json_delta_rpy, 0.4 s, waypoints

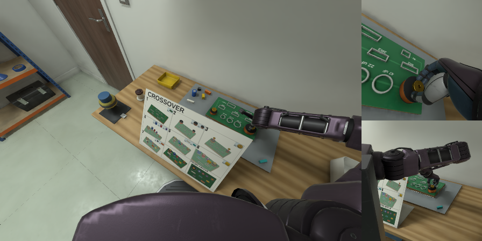R 422 -365 72, 0 0 -100, 58 -81 0, 24, tips 14 20 105, 20 57 105, 5 56 105, -9 36 47, -18 35 43. Base. Camera 121 -2 604, 54 0 -84, 0 -100 0

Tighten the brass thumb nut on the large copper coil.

{"arm": {"position": {"x": -2.4, "y": -0.1, "z": 0.6}, "rotation": {"roll": -0.1, "pitch": 0.0, "yaw": 50.0}, "grip": 0.36, "thumb": {"thumb_x": -0.2, "thumb_y": -2.0, "thumb_z": -0.1}, "index": {"index_x": -0.1, "index_y": 3.6, "index_z": 0.1}, "middle": {"middle_x": 0.0, "middle_y": 4.7, "middle_z": 0.1}, "ring": {"ring_x": 0.0, "ring_y": -1.0, "ring_z": 3.0}, "little": {"little_x": 1.0, "little_y": -2.0, "little_z": 4.0}}}
